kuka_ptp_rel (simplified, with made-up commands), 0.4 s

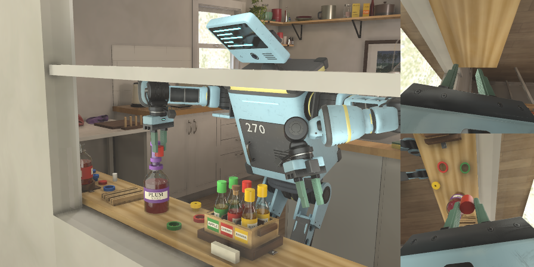R joints 116 38 -85 98 94 -97 145, 506 -178 282, 0 1 -100, 99 11 0, 31. L joints 121 68 -107 122 -111 95 -53, 434 402 208, 13 38 -91, -95 31 0, 42. Torso joints 443. Base. Camera 1441 967 599, -70 -70 -18, -71 71 0

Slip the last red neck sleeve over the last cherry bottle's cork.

R: PTP_REL {A1 0.48, A2 -13.07, A3 -1.02, A4 -3.05, A5 0.43, A6 1.19, A7 3.01}
R: GRIP(29.0)
L: PTP_REL {A1 -0.61, A2 2.29, A3 -0.51, A4 -1.65, A5 -1.22, A6 -0.92, A7 -1.29}
L: GRIP(42.4)
